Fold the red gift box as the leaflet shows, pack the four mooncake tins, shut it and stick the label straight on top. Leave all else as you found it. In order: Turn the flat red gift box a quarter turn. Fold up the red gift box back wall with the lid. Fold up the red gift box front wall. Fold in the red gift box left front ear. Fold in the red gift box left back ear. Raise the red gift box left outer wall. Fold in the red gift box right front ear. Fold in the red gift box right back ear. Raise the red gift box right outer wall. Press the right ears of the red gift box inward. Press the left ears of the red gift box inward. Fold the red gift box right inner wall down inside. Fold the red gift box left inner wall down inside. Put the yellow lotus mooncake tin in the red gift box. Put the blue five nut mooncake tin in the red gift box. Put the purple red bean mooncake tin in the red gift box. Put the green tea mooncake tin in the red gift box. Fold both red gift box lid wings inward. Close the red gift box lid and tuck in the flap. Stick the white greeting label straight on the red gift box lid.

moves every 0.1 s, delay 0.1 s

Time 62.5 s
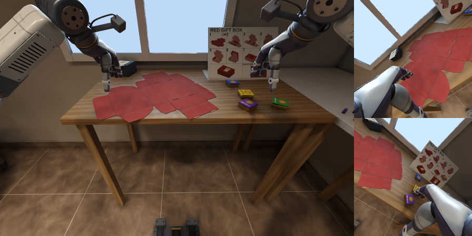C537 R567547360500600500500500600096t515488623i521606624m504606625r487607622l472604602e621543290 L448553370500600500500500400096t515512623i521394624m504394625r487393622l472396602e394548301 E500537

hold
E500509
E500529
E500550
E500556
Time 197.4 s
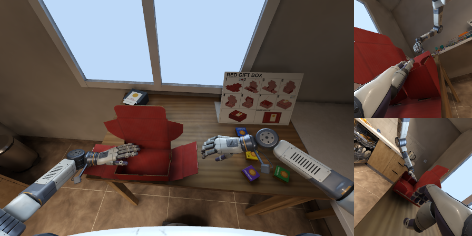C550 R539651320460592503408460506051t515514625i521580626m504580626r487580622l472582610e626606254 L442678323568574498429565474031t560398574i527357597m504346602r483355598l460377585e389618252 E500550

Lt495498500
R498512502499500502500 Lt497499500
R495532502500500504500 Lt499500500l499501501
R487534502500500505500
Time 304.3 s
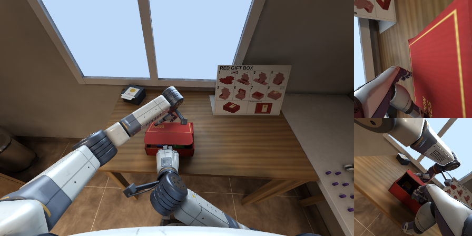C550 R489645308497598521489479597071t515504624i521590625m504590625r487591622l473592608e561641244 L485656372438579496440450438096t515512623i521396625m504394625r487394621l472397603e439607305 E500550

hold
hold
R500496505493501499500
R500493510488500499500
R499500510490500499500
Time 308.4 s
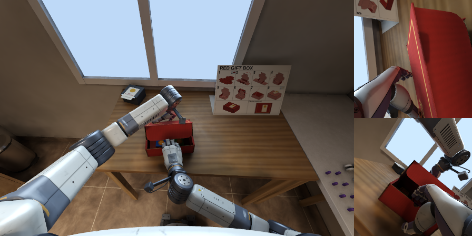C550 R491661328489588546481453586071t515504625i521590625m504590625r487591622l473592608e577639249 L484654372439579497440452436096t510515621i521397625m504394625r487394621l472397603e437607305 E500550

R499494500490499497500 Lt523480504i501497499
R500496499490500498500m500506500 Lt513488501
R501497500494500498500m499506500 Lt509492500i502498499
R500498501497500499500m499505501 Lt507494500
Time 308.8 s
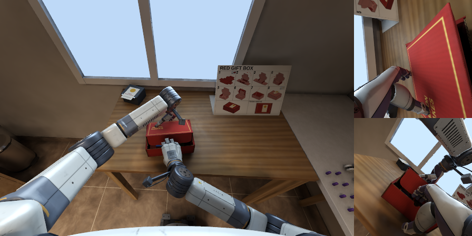C550 R491660327491594534478465591072t515504625i521590625m505592624r487591622l473592608e576638253 L483656372440580497440453436094t526503626i521394624m504394625r487394621l472397603e437607304 E500550

Lt505497500
Rm499504501 Lt502499500
Rm499504500 Lt500500501
Rm498503500 Lt498501500
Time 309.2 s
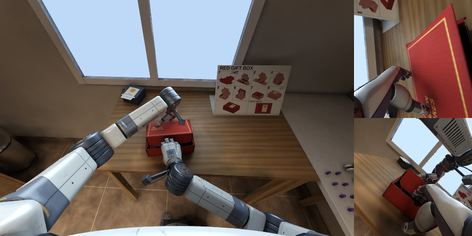C550 R491660326492595532478467592072t515504625i521590625m505592625r487591622l473592608e575638254 L484656372440580498440453435094t526504625i521395624m504394625r487394621l472397603e437608304 E500550

Lt498503499
Rm498503500 Lt497504499
Rm498502500 L500503498500499499500t497505499
R502500502501500500500 L500503498500496499500t494505499i503496499
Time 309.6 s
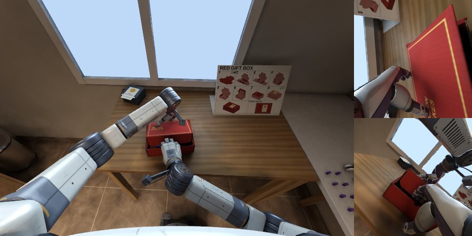C550 R490660326492595532478467592072t515504625i521590625m504592626r487591622l473592608e575638254 L484656372441580498440454435096t523506625i520395624m504394625r487394621l472397603e437608304 E500550

R502501503503499501500 L500503498501493499500t494504498
R502502502504499501500 L501503499501491499500t495503499
R501503501505500501500m500502499 L501503499502492498500
R501504501506501502500 L500503499503495497500
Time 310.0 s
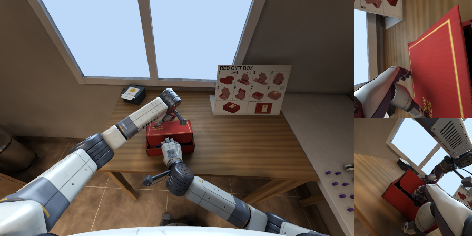C550 R491660327491593535477464590072t515504625i521590625m503591626r487591622l473592608e576638253 L484657371443582494446457428096t516512623i522393624m504394625r487394621l472397603e437609303 E500550

R500504500507500502500 L498503499505498496500
R500503499506500502500 L498503498506500496500
R500501497505500501500 L497503497506500496500i499501500
R501500495504500501500 L496502497507500495500
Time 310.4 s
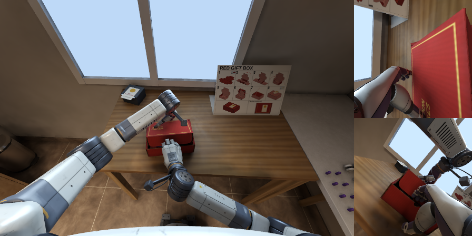C550 R491661327489590543479456587071t515504625i521590625m504589625r487591622l473592608e577638250 L484657371447585498446464424096t513513622i523393624m504394625r487394621l472397603e434611301 E500550

R502499492m500504501 L496502497507500495500t504499501i498501501
R503498488 L496502497506500495500
R505496482501500500500m500499500 L497500498507500495500t504499500i499498499
R509497476m500497500e513498486 L496499498511500492500t504499501i500499500
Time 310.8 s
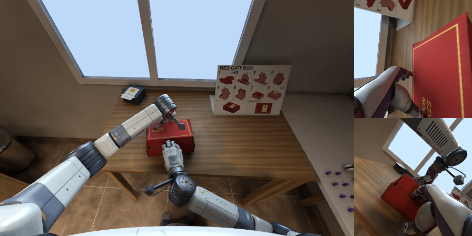C550 R492660323488588545479453586073t515504625i521590625m504593626r487591622l473592608e579638246 L483657370452588504444473422096t514513623i521395624m504394625r487394621l472397603e429614297 E500550

R512498473 L496499495516500489500
R513499471 L496500488518500487500
R512499472 L498503481516500488500
R510499474 L500509479510500493500t502500500
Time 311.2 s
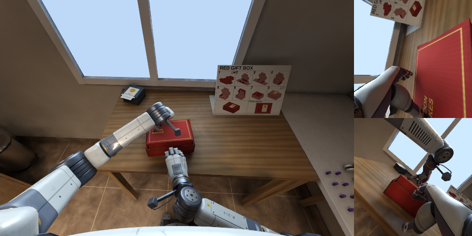C550 R496659314488588546479453586072t515504625i521590625m504590625r487591622l473592608e584637241 L483656369462591519442493419096t516511623i521394624m504394625r487394621l472397603e422618290 E500550

R507500480 L502513481
R504500489 L502513487
R502501497 L502509492t503501500
L500506496
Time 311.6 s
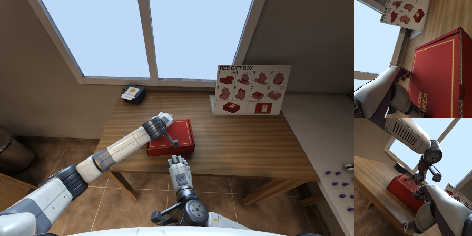C550 R499659307488588546479453586072t515504625i521590625m504590625r487591622l473592608e588636235 L483659363468591527442504419096t515511623i521394624m504394625r487394621l472397603e417622283 E500550

Lt504502499
Lt505503499
Lt506503499
R500499501t500501500i500498500m500499500r500498500l500499501 L500504498t505496501i502505502m500505500r500504500l500503502
